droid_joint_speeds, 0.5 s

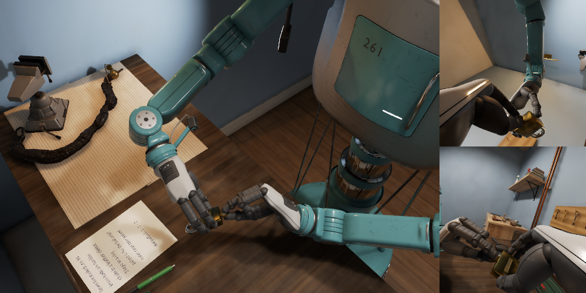R joints 48 18 -37 52 105 -67 -58, 530 -62 143, -23 58 -78, 48 77 42, 44, tips 15 18 124, 22 76 125, 4 77 125. L joints 33 17 -79 69 -122 -54 134, 493 -39 144, 88 -43 -19, 1 41 -91, 0, tips 15 -40 124, 16 -55 125, 6 -45 63. Torso joints 348. Camera 743 241 808, -40 -50 -77, -78 63 0

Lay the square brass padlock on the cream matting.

[0.00, 0.00, 0.00, 0.00, 0.00, 0.00, 0.00, 0.70, 0.000, 0.000, 0.000, 0.000, 0.000, 0.000, 0.000, 0.000, 0.000, 0.00, 0.00, 0.00, 0.00, 0.00, 0.00, 0.00, 0.90, 0.000, 0.023, 0.001, -0.002, -0.018, 0.000, 0.000, 0.002, 0.014, 0.000]
